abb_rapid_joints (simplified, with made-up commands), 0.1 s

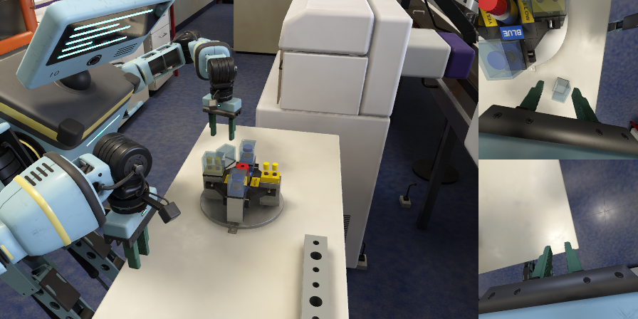R joints 139 70 -91 126 108 -101 62, 382 -315 194, 0 0 -100, -6 -100 0, 25. L joints 139 63 -101 126 102 -91 -45, 405 280 146, 1 -1 -100, -96 29 -1, 55. Torso joints 399. Base. Camera 657 -808 727, -15 84 -52, 98 19 1
T_ROB_R: MoveAbsJ [138.8,69.9,-90.5,126.1,107.7,-101.1,61.7], v10, fine, tool0;
T_ROB_R: g_MoveTo 25.1;
T_ROB_L: MoveAbsJ [139.0,63.4,-100.8,125.6,102.4,-90.8,-45.4], v10, fine, tool0;
T_ROB_L: g_MoveTo 55.2;
Set_torso [399.1];
Set_base [0.0,0.0,0.0];

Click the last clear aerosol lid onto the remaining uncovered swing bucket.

T_ROB_R: MoveAbsJ [138.8,69.9,-90.5,126.1,107.7,-101.1,61.6], v10, fine, tool0;
T_ROB_L: MoveAbsJ [135.7,70.7,-101.9,125.9,97.4,-90.6,-57.1], v400, fine, tool0;
Set_base [0.1,0.2,0.0];
